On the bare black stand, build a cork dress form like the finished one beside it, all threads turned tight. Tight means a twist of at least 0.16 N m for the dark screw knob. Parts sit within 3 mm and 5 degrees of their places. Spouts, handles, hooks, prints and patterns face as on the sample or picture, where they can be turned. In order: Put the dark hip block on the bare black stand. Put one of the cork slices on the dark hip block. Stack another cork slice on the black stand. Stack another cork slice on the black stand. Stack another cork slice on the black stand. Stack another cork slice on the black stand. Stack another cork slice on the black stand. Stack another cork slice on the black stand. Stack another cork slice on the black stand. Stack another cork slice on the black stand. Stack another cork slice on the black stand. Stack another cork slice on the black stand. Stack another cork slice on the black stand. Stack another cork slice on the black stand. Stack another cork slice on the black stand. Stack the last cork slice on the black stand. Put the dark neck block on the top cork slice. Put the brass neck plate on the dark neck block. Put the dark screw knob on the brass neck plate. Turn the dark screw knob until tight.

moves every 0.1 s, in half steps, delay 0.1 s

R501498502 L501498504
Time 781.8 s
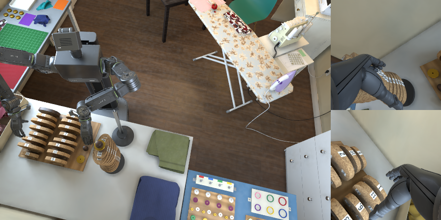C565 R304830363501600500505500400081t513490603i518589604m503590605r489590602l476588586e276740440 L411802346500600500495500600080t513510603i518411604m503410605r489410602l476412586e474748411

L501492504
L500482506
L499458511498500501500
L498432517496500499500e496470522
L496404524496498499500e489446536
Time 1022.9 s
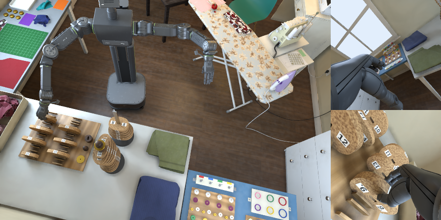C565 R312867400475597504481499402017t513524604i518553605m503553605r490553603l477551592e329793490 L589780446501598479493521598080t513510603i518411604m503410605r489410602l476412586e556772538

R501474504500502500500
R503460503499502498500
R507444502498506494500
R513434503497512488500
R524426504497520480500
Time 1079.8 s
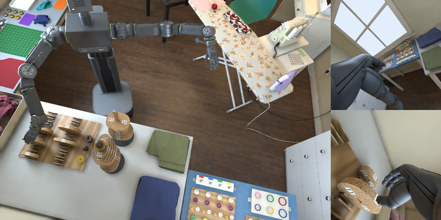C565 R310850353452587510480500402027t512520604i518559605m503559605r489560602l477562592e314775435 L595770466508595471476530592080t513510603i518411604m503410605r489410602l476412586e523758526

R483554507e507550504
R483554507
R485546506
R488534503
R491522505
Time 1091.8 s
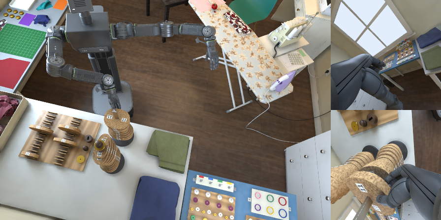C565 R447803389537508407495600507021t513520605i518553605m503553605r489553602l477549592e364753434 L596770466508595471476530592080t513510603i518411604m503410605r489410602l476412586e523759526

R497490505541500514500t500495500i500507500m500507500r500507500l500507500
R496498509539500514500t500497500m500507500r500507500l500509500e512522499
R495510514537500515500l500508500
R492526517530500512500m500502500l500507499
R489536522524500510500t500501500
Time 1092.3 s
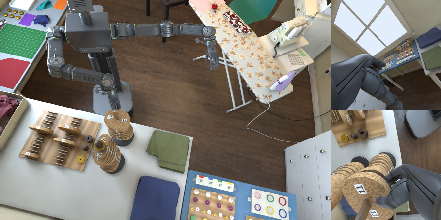C565 R447805391534539414484592535032t513517605i518561606m503561605r489561602l478561592e366756434 L596770466508595471476530592080t513510603i518411604m503410605r489410602l476412586e523759526

R485530529516500506500
R484518540511500503500l499501500e496496499
R489510553i500507501e498492501
R499502566i500503500e507494502
R509500578i500501500
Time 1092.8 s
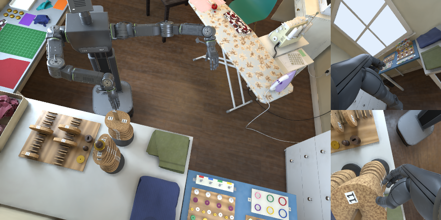C565 R445809397533546417481589542031t513517605i518561605m503561605r489562602l477563591e365756433 L596770466508595471476530592080t513510603i518411604m503410605r489410602l476412586e523759526

R513498579i500499500
R509498558
R503498534
hold
hold
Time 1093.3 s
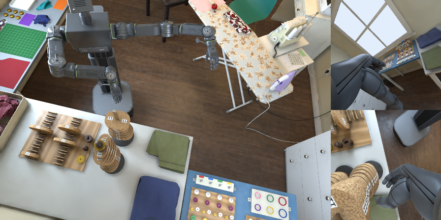C565 R447809409533546417481589542031t513517605i518561605m503561605r489562602l477563591e366755434 L596770466508595471476530592080t513510603i518411604m503410605r489410602l476412586e523759526

hold
hold
R494500500501496502500t500503500i500499500m500499500r500498500l500498500
R487504497502492506500t500510498i500495499m500498499
R476510494501484510500t500503500i500498500m500499500e487492497
R464516489502476514500t500498500m500499500e479480498
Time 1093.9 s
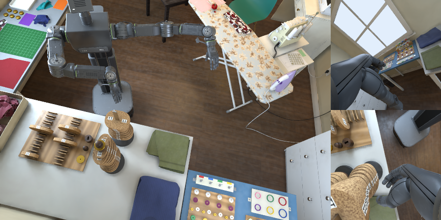C565 R447809409533547418480588542026t513521604i518559605m503560605r489560602l477562591e366755434 L596770466508595471476530592080t513510603i518411604m503410605r489410602l476412586e523759526

R453522486503466518500e471466500
R443526482504460522500i500501500e462468498
R439528481505456526500
R436528480505456526500
R438528479505456526500
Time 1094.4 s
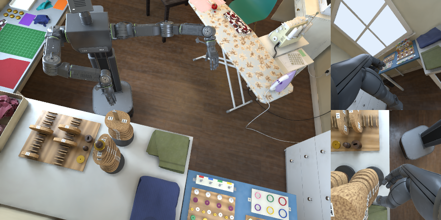C565 R438814406544553428460584537027t513519604i518559605m503560605r489560602l477561591e359750433 L596770466508595471476530592080t513510603i518411604m503410605r489410602l476412586e523759526

R438528479505456526500
R438530479505456526500
R439528481505454526500
R441528481503454526500
R440528479503454526500
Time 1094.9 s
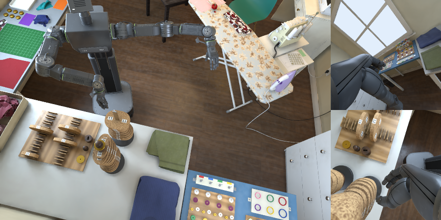C565 R426821402555565447434573521028t513519604i518559605m503560605r489560602l477561591e348752431 L596770466508595471476530592080t513510603i518411604m503410605r489410602l476412586e523759526

R440526479503456526500
R440526479505456526500
R440524479505456526500
R440524479505456526500
R440524479503454526500
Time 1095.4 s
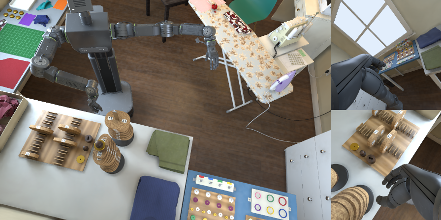C565 R416826398556575465420561502028t513519604i518559605m503560605r489560602l477561591e343753431 L596770466508595471476530592080t513510603i518411604m503410605r489410602l476412586e523759526

R440524479503454526500
R440524479503454526500
R440524479505456526500
R443524480505456526500
R442524478505456526500e486500502
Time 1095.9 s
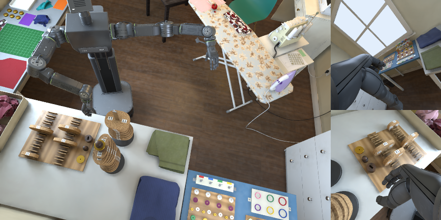C565 R404832394550585484414546477028t513519604i518559605m503560605r489560602l477561591e337754431 L596770466508595471476530592080t513510603i518411604m503410605r489410602l476412586e523759526

R442524478503456526500
R442524478503454526500
R443524480503454526500
R443524480505454526500
R443526480505456526500e485514500
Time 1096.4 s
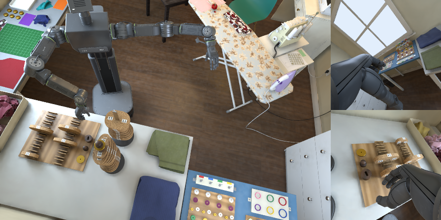C565 R393837390536593500419532451028t513519604i518559605m503560605r489560602l477561591e334755431 L596770466508595471476530592080t513510603i518411604m503410605r489410602l476412586e523759526

R443524480503456526500e485514500
R443526480503456526500
R443524480503456526500
R443524480505456526500
R445524480505456526500
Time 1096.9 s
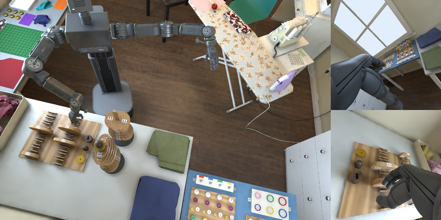C565 R381842386517598511433520429028t513519604i518559605m503560605r489560602l477561591e331757431 L595770466508595471476530592080t513510603i518411604m503410605r489410602l476412586e523759526

R445524480504454524500e480520501
R443526482503454526500e479528499
R443526482503454526500e475532501
R443524482502456524500e470532504
R448524483504460522500e472536504
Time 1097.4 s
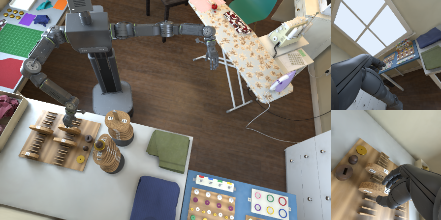C565 R370847382495599516456512411028t513519604i518559605m503560605r489560602l477561591e327760432 L595770466508595471476530592080t513510603i518411604m503410605r489410602l476412586e523758526

R453520486503464520500e474528505
R464514489502472516500e484524502
R474512495501480512500e486516504
R484506496500488506500e492512502
hold
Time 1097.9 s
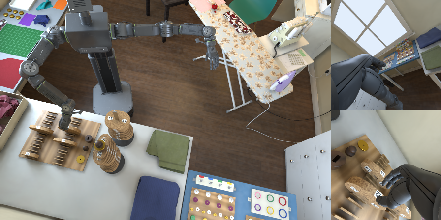C565 R361851379479596515476510403028t513519604i518559605m503560605r489560602l477561591e322765433 L595770466508595471476530592080t513510603i518411604m503410605r489410602l476412586e523759526

R496500501
hold
hold
R495516504
R493532504
R491550505e506540498
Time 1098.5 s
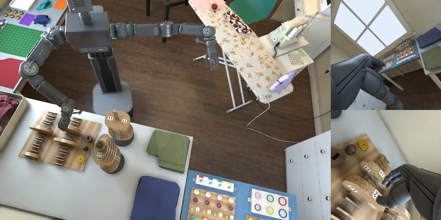C565 R360853379477596514478509403028t513519604i518559605m503560605r489560602l477561591e321767433 L595770466508595471476530592080t513510603i518411604m503410605r489410602l476412586e523758526

R490556503e501550502
R490554503502500499500e502552501
R490548503
R493534504
R495522504
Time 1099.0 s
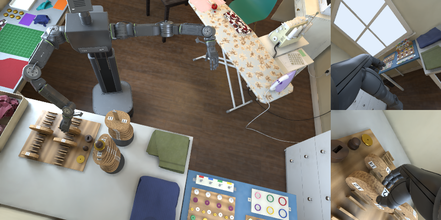C565 R358863379477596516478511403028t513519604i518559605m503560605r489560602l477561591e322776433 L595770466508595471476530592080t513510603i518411604m503410605r489410602l476412586e523758526

hold
hold
hold
Rt500502500i500497500m500498500r500498500l500497500
R498500501t500504500i500495500m500496500r500495500l500495500
